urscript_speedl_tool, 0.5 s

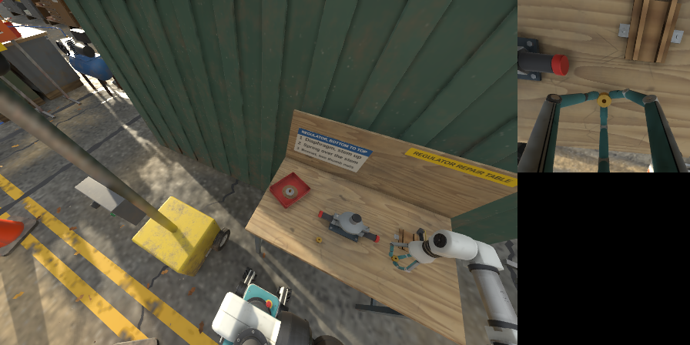R 633 899 139, -1 100 1, 62 1 -78, 23, tips 0 -17 199, 15 9 199, -16 9 199. Base. Camera 947, -1 82 58, 100 1 0

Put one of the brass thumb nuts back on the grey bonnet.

speedl(in_tool([0.008, -0.202, -0.151, -0.01, 0.00, -1.92]), a=5)
rq_move(244)
set_thumb([0.000, 0.011, -0.005])
set_index([-0.014, -0.006, -0.006])
set_middle([0.012, -0.006, -0.006])
set_base([0.000, 0.000, 0.000])
